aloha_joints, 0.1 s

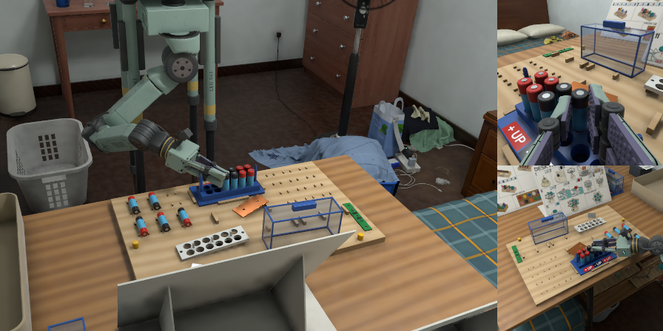R joints 94 51 -84 127 -89 47 -28, 717 -8 84, 66 70 -26, 72 -69 -2, 17. Torso joints 588. Base. Camera 1818 -359 833, -79 31 -53, 34 94 4
[1.647, 0.883, -1.462, 2.221, -1.553, 0.828, -0.485, 0.14, 0.588, 0.000, 0.000, 0.000]

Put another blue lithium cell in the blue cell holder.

[1.649, 0.881, -1.467, 2.220, -1.554, 0.828, -0.489, 0.10, 0.588, 0.000, 0.000, 0.000]
